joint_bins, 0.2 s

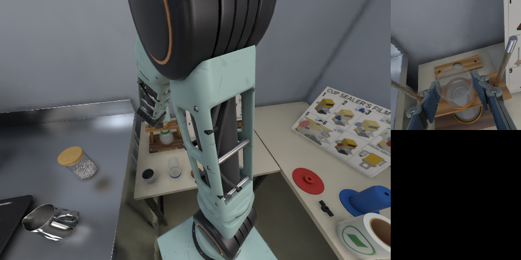R joints -15 10 -8 134 -110 19 -50, 551 -18 202, 69 -23 -68, -31 -95 1, 56. Torso joints 281. Base. Camera -9 96 669, 61 -34 -71, -48 -88 0

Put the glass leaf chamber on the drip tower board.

129 130 129 128 121 129 135 85 128 128 128 128
